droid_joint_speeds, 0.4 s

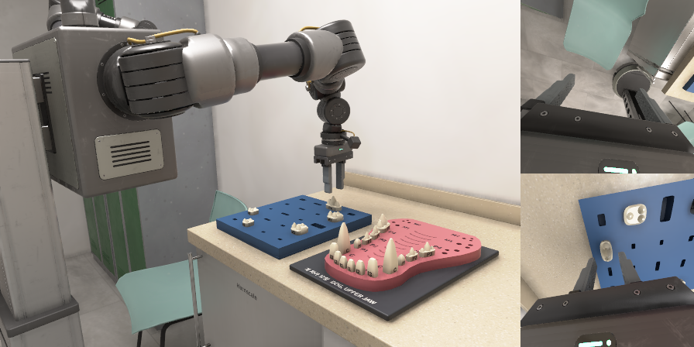R joints 98 10 -114 67 -72 15 58, 621 -144 95, 0 0 -100, -100 -2 0, 40. L joints -23 130 19 118 -63 27 140, 414 457 268, 0 0 -100, 0 -100 0, 110. Torso joints 811. Base. Camera -233 -853 400, 62 75 -23, 76 -65 -5

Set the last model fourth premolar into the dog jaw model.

[-0.04, -0.04, 0.01, -0.07, -0.01, -0.01, 0.11, 0.64, 0.00, 0.00, 0.00, 0.00, 0.00, 0.00, 0.00, 0.00, 0.000, 0.000, 0.000, 0.000]
